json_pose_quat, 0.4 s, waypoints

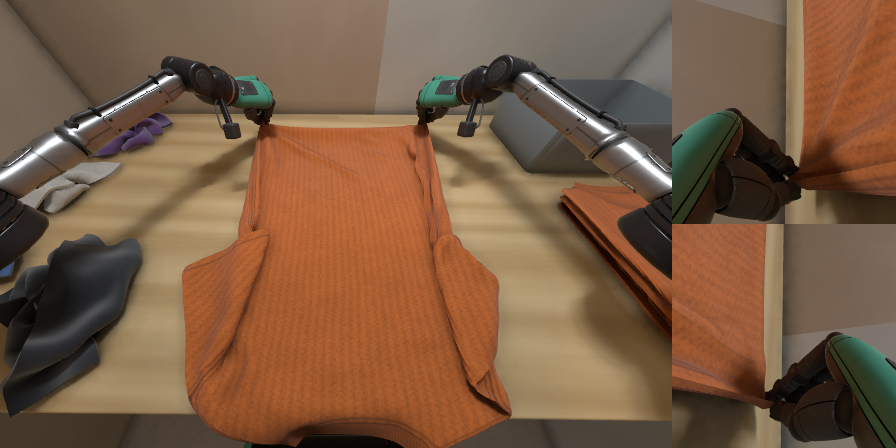R 813 -245 48, 56 -18 -81, 48 87 13, 0, tips 14 43 124, 22 52 126, 5 44 124, -13 47 121, -27 49 109. L 803 196 51, 56 21 -80, -51 85 -13, 0, tips 15 -38 125, 22 -53 126, 4 -48 126, -13 -47 122, -27 -49 110. Base. Head 0 34. Camera 214 0 346, 62 0 -78, 0 -100 0
{"right": {"position": [0.813, -0.245, 0.048], "rotation": [0.311, 0.255, 0.916, -0.014], "gripper": 0.000, "thumb": [0.014, 0.043, 0.124], "index": [0.022, 0.052, 0.126], "middle": [0.005, 0.044, 0.124], "ring": [-0.013, 0.047, 0.121], "little": [-0.027, 0.049, 0.109]}, "left": {"position": [0.803, 0.196, 0.051], "rotation": [0.312, -0.272, 0.910, 0.020], "gripper": 0.000, "thumb": [0.015, -0.038, 0.125], "index": [0.022, -0.053, 0.126], "middle": [0.004, -0.048, 0.126], "ring": [-0.013, -0.047, 0.122], "little": [-0.027, -0.049, 0.110]}, "base": [0.000, 0.000, 0.000], "head": [-0.001, 0.601]}

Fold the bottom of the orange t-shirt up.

{"right": {"position": [0.838, -0.247, 0.044], "rotation": [0.313, 0.264, 0.912, -0.012], "thumb": [0.021, 0.083, 0.098], "index": [0.018, 0.025, 0.112], "middle": [0.005, 0.036, 0.118], "ring": [-0.013, 0.046, 0.121], "little": [-0.028, 0.049, 0.109]}, "left": {"position": [0.826, 0.197, 0.046], "rotation": [0.314, -0.286, 0.905, 0.024], "thumb": [0.021, -0.083, 0.098], "index": [0.018, -0.023, 0.111], "middle": [0.005, -0.034, 0.117]}}
